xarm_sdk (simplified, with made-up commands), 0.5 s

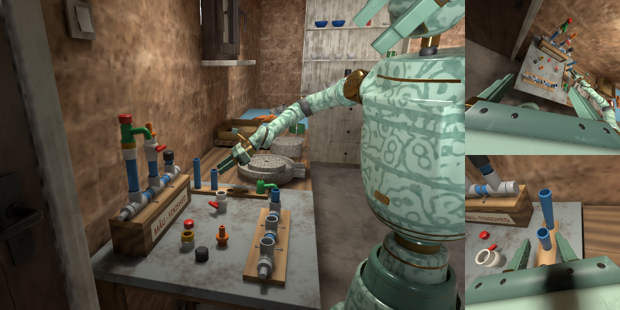R 547 -411 844, 81 -8 -58, -10 -99 1, 49. L 435 237 1285, 48 -48 -73, -32 -87 36, 110. Base. Camera 729 627 1242, -21 -93 -31, -98 22 -1
right.set_servo_cartesian([547.3, -410.7, 844.4, 179.4, -54.6, -5.3])
right.set_gripper_position(381)
left.set_servo_cartesian([435.4, 236.7, 1285.3, 153.6, -35.1, -4.4])
left.set_gripper_position(850)
base.move(0.0, 0.0, 0.0)

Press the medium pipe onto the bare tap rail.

right.set_servo_cartesian([577.7, -415.5, 815.3, 179.3, -54.6, -5.2])
left.set_servo_cartesian([435.5, 236.8, 1285.3, 153.6, -35.1, -4.4])
